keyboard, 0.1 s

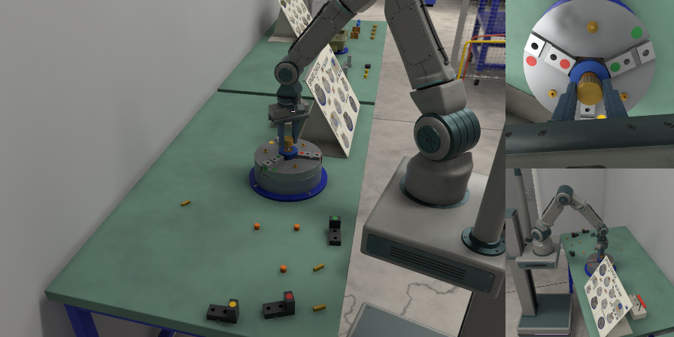R 81 697 1212, -1 100 0, -93 -1 -37, 32. Base. Camera 1679, -2 55 84, 100 4 0

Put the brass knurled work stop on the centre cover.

> f2 x10
